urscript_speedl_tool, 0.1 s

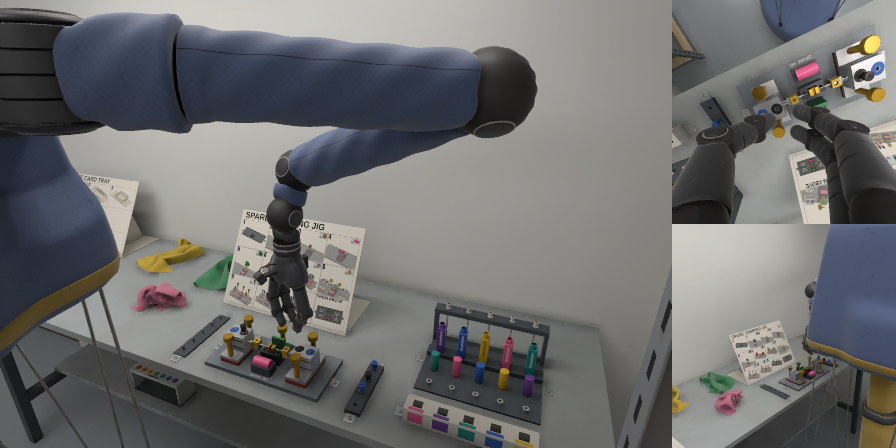R -117 589 853, -1 100 1, -62 -1 78, 19, tips 0 -22 177, 15 20 178, -15 20 178. Base. Camera 1543, -1 38 92, 100 3 0

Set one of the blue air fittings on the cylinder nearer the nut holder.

speedl(in_tool([-0.143, -0.226, 0.025, -0.03, -0.07, 1.31]), a=5)
rq_move(223)
set_thumb([0.000, 0.000, 0.000])
set_index([0.000, 0.000, 0.000])
set_middle([0.000, 0.000, 0.000])
set_base([0.000, 0.000, 0.00])
